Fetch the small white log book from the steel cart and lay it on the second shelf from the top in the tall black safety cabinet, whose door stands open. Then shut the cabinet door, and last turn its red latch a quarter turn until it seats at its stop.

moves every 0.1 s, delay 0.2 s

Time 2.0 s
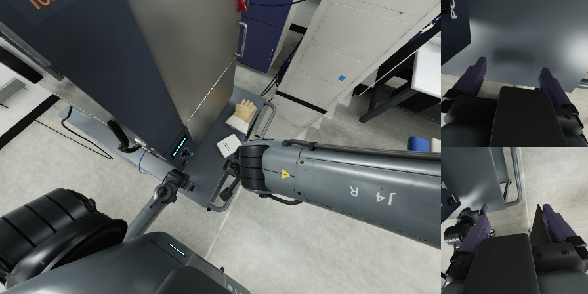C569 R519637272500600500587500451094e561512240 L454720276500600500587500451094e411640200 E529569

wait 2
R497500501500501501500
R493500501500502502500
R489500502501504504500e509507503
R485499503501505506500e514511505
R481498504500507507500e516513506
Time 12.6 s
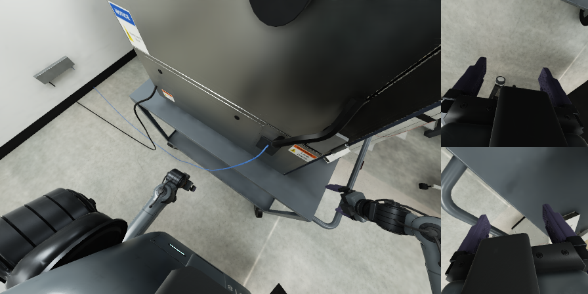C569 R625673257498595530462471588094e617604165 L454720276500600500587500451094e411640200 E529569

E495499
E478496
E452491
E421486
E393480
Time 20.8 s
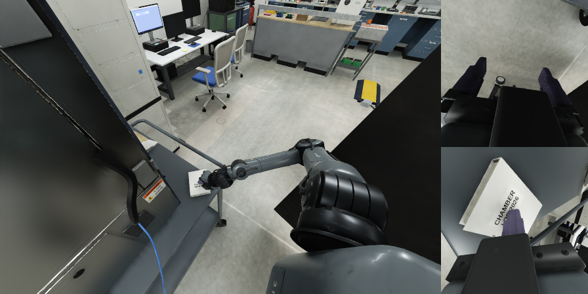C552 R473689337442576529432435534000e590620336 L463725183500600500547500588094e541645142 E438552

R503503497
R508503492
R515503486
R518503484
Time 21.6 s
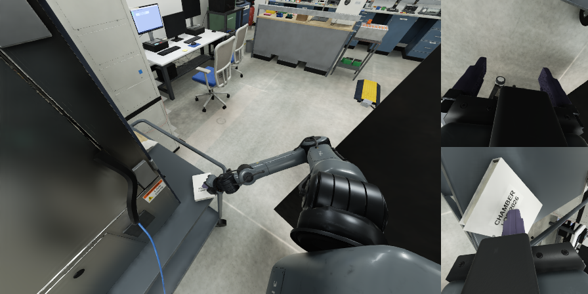C552 R480689330442576529432435534000e595616336 L463725183500600500547500588094e541645142 E438552

R517503484
R510499490
R504495495
R502490498
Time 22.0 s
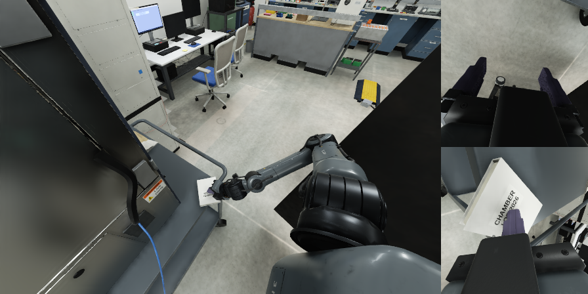C552 R487689324442576529432435534000e599613335 L463725183500600500547500588094e541645142 E438552

R503489495500500501540
R506491490503501505540e512508487
R508494487505504509540e521524469
R512496486506506510540e522531458
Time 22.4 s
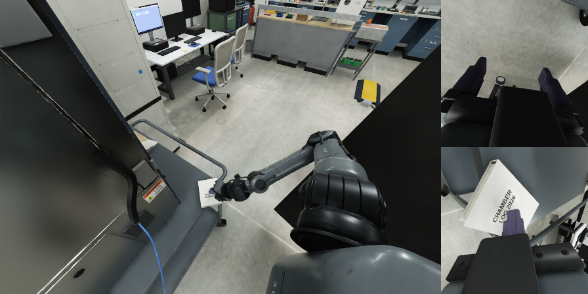C552 R489685322442576528432435534000e599610337 L463725183500600500547500588094e541645142 E438552

R513494487508506512540e521532452
R514493487510507513533e519529451
R516493485510508514500
R514496485510507514500
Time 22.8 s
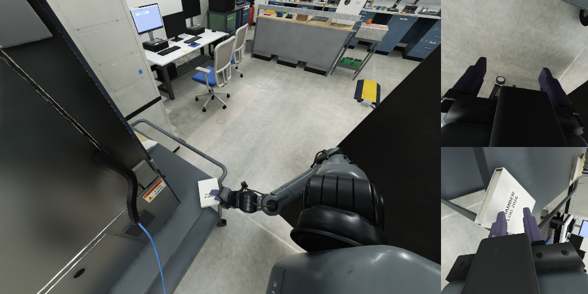C552 R493682316433564538445423532038e609621321 L463725182500600500547500588094e541645142 E438552

R512500488510507513500
R510504490510507513500
R508509492510506513500
R506514494511506513500
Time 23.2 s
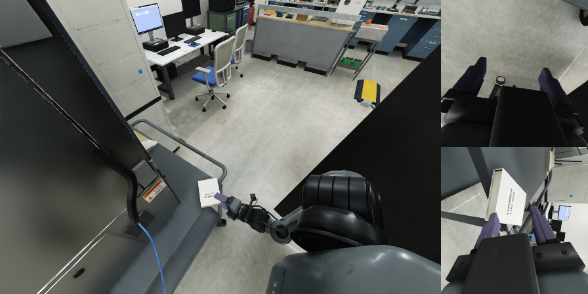C552 R500681310427543554465410525056e614629302 L463725182500600500547500588094e540645142 E438552

R505516495511506512500
R504517496510506512500
R503517497510506511500
R499514501508505509500e483517468
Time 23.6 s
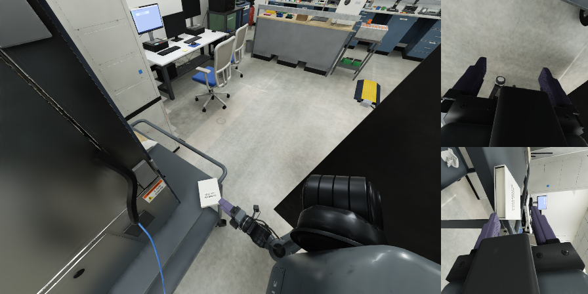C552 R503686307427519565485402512056e612637288 L463725182500600500547500588094e540645142 E438552

R492509508505503506500e487511479
R487505514e489508495
R483502519
R484501518
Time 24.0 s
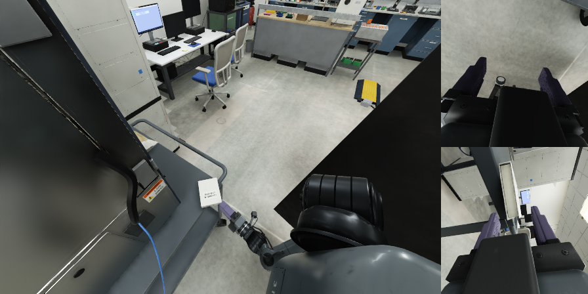C552 R502692308430500572500400500056e604644276 L463725182500600500547500588094e541645142 E438552

R487501513
R492501508
R497501504
hold
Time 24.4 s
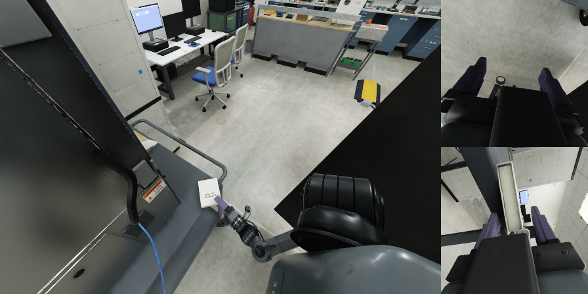C552 R495693315430500572500400500056e600647278 L463725182500600500547500588094e541645142 E438552

hold
hold
R500500500500500500460
R500500500500500500460
R500500500500500500460
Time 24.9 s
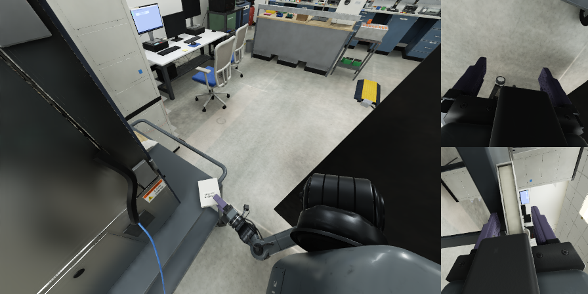C552 R494693316430500572500400500056e600647279 L463725182500600500547500588094e541645142 E438552

R500500500500500500460
R500500500500500500462
hold
R501497499
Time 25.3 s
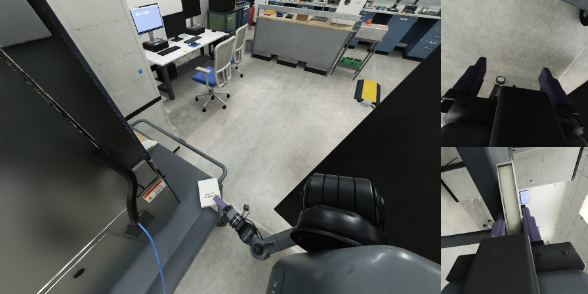C552 R494693316430500572500400500028e600647279 L463725182500600500547500588094e541645142 E438552

R502491497
R503482496
R503474495501499501500
R501468494
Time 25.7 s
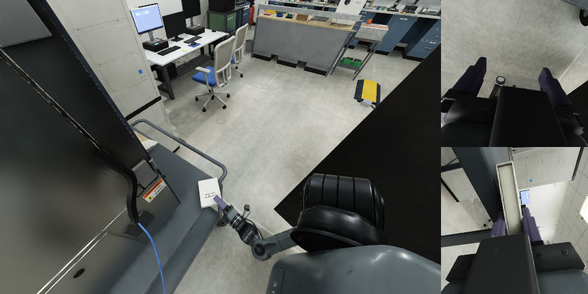C552 R495690315430501572499400501028e601646279 L463725182500600500547500588094e541645142 E438552

R496463493501498501500
R492458492501497501500
R490456493500496500500
R490455493500496500500
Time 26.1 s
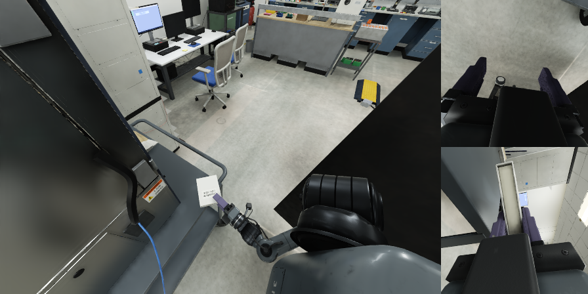C552 R494673312428500570500400500028e607641283 L463725182500600500547500588094e541645142 E438552

R490454492501496501500
R490458492501497501500
R493468494501497501500
R495480497e499499507
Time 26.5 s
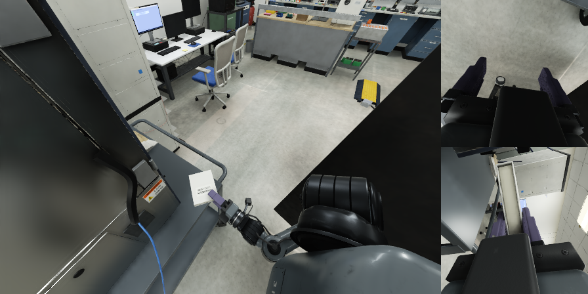C552 R490656308425501566499400501028e610639287 L463725182500600500547500588094e541645142 E438552

R498491499
hold
hold
hold
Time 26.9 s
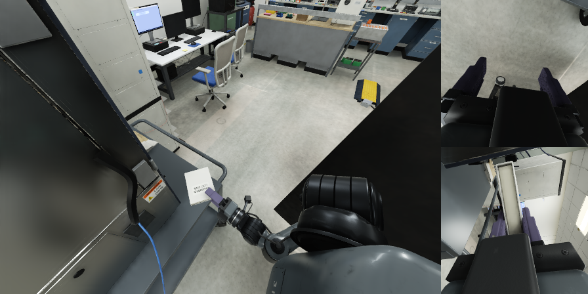C552 R488649307423500564500400500028e610638289 L463725182500600500547500588094e541645142 E438552

B500500498
B499499493
B497499485
B495498477
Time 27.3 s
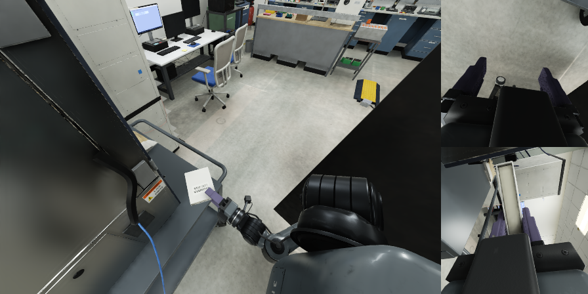C552 R488649307423500564500400500028e609638289 L463725182500600500547500588094e541645142 E438552

B493497469
B492497461
B491497454
B489496447
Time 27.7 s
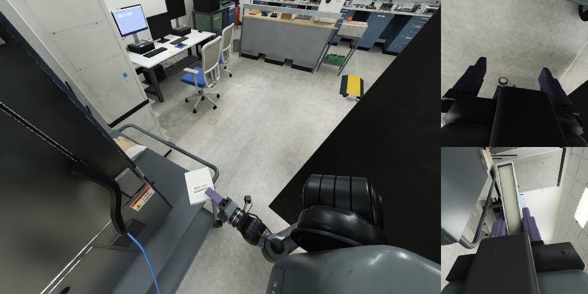C552 R488649307423500564500400500028e608638290 L463725182500600500547500588094e541645142 E438552

B488495441
B487495436
B486495432
B485495428
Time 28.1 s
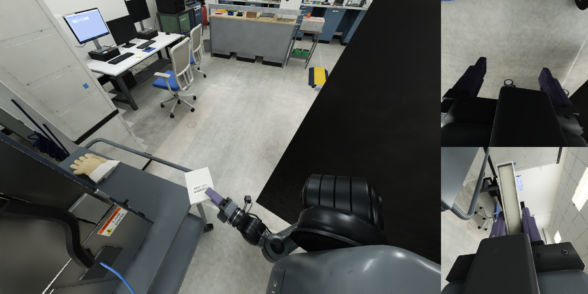C552 R488649307423500564500400500028e607638291 L463725182500600500547500588094e541645142 E438552

B484495424
B484495421
B484494420
B484494420
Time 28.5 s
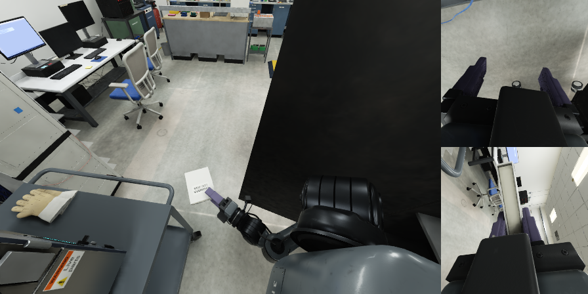C552 R488649307423500564500400500028e606638292 L463725182500600500547500588094e542645142 E438552

B483494421
R500500500500500501500 B483495421
B484495423
B485495426
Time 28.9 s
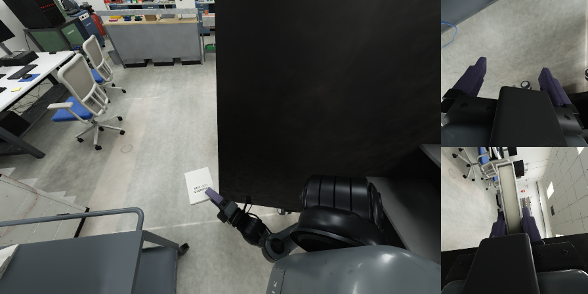C552 R488649307423500564500400500028e606638291 L463725183500600500547500588094e542645142 E438552

B486495430
B487495435
B488495440
B489496445
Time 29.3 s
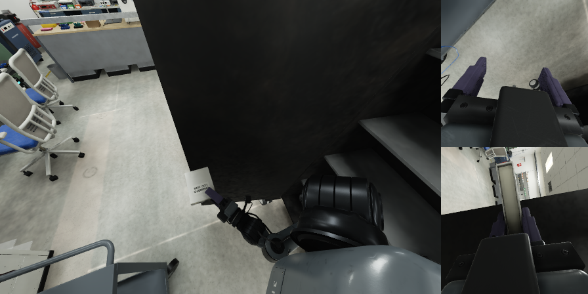C552 R488649307423500564500400500028e607638291 L463725182500600500547500588094e541645142 E438552

B490497451
B491497459
B493497466
R500499500 B495498474
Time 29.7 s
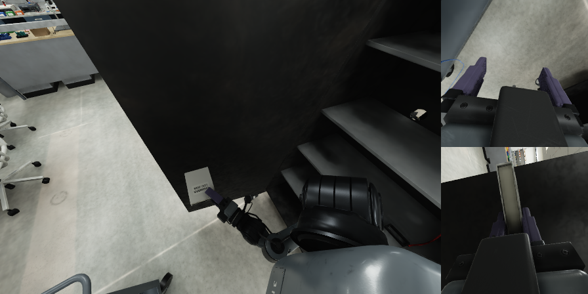C552 R488649307423500564500400500028e608638291 L463725182500600500547500588094e541645142 E438552

B497498482
B498499490
B499500496
B500501495
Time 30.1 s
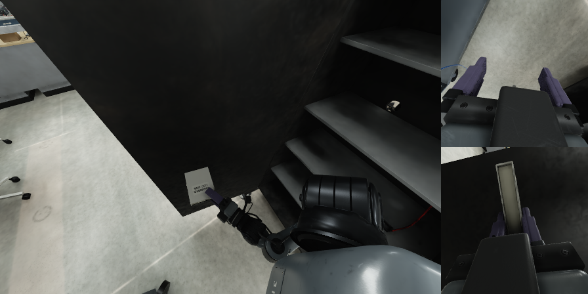C552 R488649307423500564500400500028e609638290 L463725182500600500547500588094e541645142 E438552

B501503488
B502504480
B503505473
B503506467
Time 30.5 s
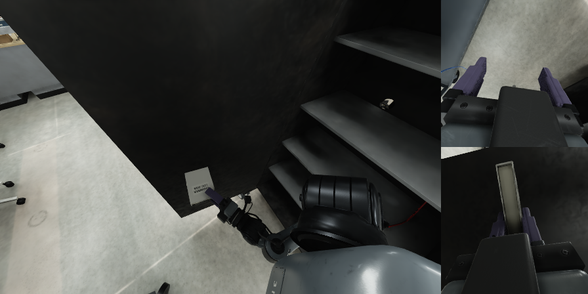C552 R488649307423500564500400500028e609638290 L463725183500600500547500588094e541645142 E438552

B503508461
B503509454
B504510449
B505511444
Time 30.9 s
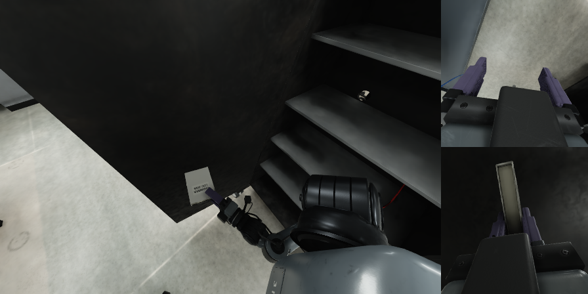C552 R488649307423500564500400500028e609638291 L463725182500600500547500588094e542645143 E438552

B506512439
B506513434
B506513430
B507514427
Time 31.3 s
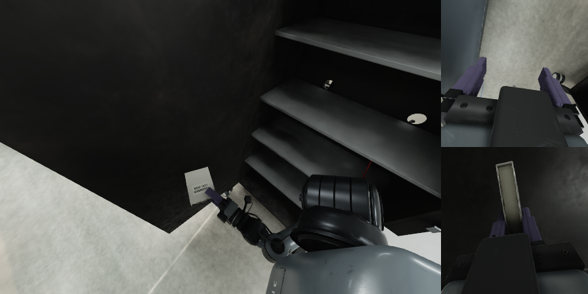C552 R488649307423500564500400500028e608638292 L463725182500600500547500588094e543645143 E438552

B507515424
B507515421
B507515420
B507515419
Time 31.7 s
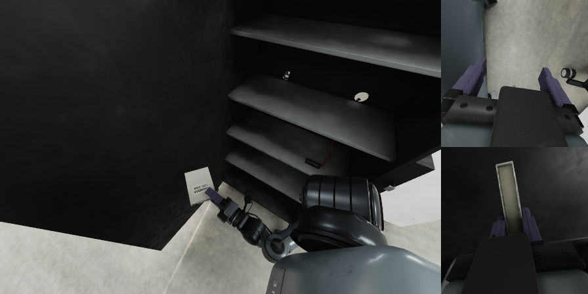C552 R488649307423500564500400500028e608638292 L463725182500600500547500588094e543645143 E438552

B508516418
B508516418
B507516419
B507515420
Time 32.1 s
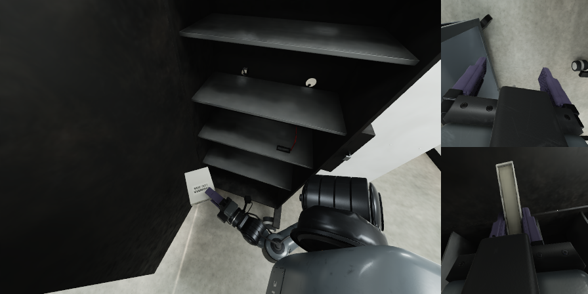C552 R488649307423500564500400500028e610638289 L463725182500600500547500588094e540645142 E438552

B507515421
B507515424
B507514427
B506513430
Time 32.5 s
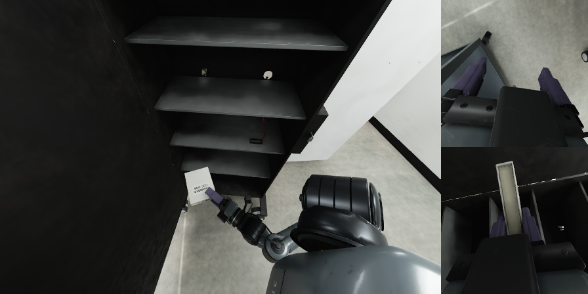C552 R488649307423500564500400500028e608638292 L463725183500600500547500588094e543645143 E438552

B506513434
B505512438
B505511443
B505510449
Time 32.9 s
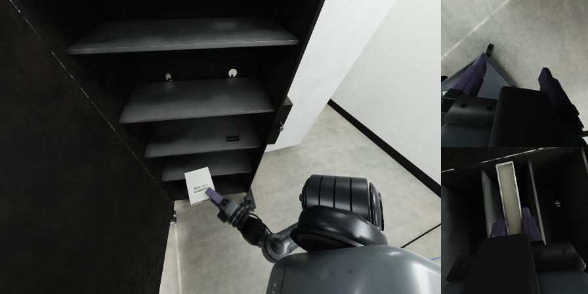C552 R488649307423500564500400500028e608638292 L463725182500600500547500588094e543645143 E438552

B504509455
B503508461
B503506467
B502505473
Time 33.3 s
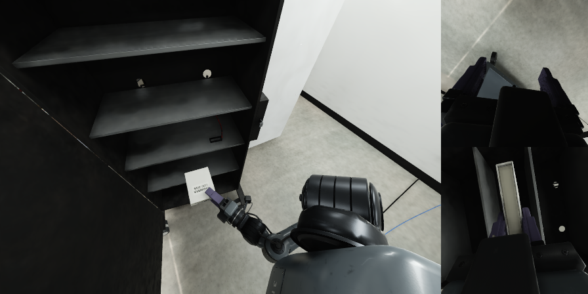C552 R488649307423500564500400500028e609638291 L463725182500600500547500588094e542645142 E438552

B501504480
B501503487
B501501494
hold
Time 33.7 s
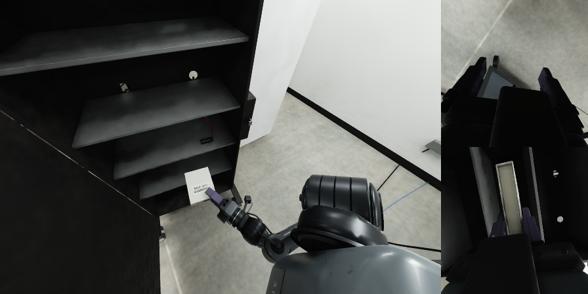C552 R488649307423500564500400500028e609638290 L463725182500600500547500588094e541645142 E438552

hold
hold
hold
hold
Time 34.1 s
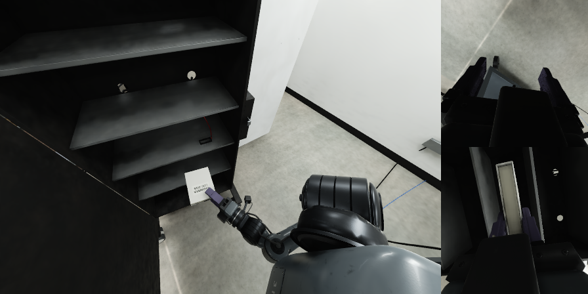C552 R488649307423500564500400500028e610638289 L463725182500600500547500588094e540645142 E438552

hold
E503500
E520500
E548500
E581500
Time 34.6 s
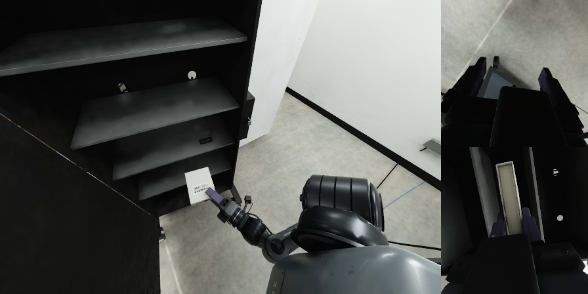C552 R489649307424500565500400500028e610638288 L463725183500600500547500588094e540645142 E439552

E611500
E633500
E645500
E645500
